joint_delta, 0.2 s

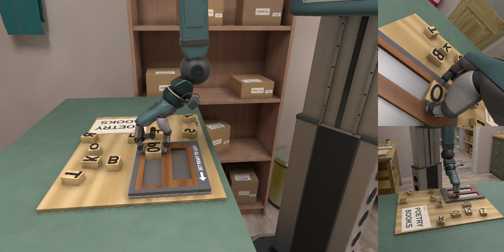R joints 29 75 108 -40 4, 480 -212 40, 2 3 -100, 85 -53 0, 25, tips 15 18 124, 15 71 126, 6 45 66. Torso joints 931. Base. Camera 734 325 359, -52 -76 -39, -82 57 0

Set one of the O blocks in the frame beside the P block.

R500501499500500502t500498500i500502500m500500500 B500500500
